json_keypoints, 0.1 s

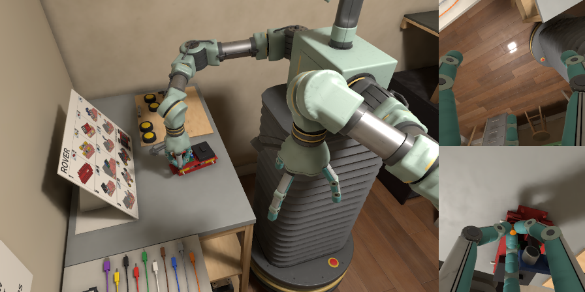R 526 -53 46, 1 0 -100, -9 -100 0, 5, tips 0 -9 144, 10 7 145, -9 5 145. L 331 370 313, 0 0 -100, 0 -100 0, 142, tips 0 82 147, 71 -41 147, -71 -41 147. Base. Camera 596 734 825, -20 -72 -67, -96 28 -2
{"right": {"points": [525.2, -53.1, 166.1, 527.5, -40.3, 46.2, 525.1, -64.8, 46.1], "thumb": [0.0, -9.0, 144.5], "index": [10.0, 6.5, 144.9], "middle": [-8.7, 4.8, 144.8]}, "left": {"points": [330.8, 370.0, 433.1, 330.8, 288.9, 313.1, 330.8, 451.0, 313.1], "thumb": [0.0, 82.0, 146.6], "index": [71.1, -41.1, 146.5], "middle": [-71.1, -41.0, 146.5]}, "base": [0.0, 0.0, 0.000]}

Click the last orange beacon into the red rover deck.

{"right": {"points": [526.0, -53.8, 162.8, 528.8, -27.9, 42.8, 524.0, -79.5, 42.8], "thumb": [1.0, 17.3, 125.6], "index": [-23.1, -12.8, 116.0], "middle": [24.5, -14.1, 114.9]}, "left": {"points": [332.7, 369.8, 432.6, 332.6, 288.8, 312.6, 332.6, 450.9, 312.7]}, "base": [0.1, 0.0, 0.000]}
